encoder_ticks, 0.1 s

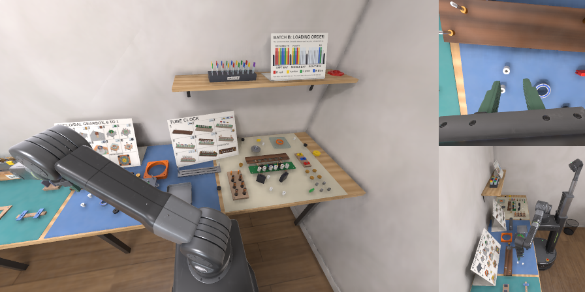R joints -64 65 46 0 70 56, 415 595 86, 0 0 -100, 16 -99 0, 36. Torso joints 495. Base. Head -9 41. Camera -86 -9 723, 74 -11 -66, -15 -99 0
1314,2784,2566,2048,2843,2680,36,495,0,0,2048,1951,2519

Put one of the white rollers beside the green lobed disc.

1311,2811,2531,2049,2848,2683,36,495,0,0,2048,1951,2519
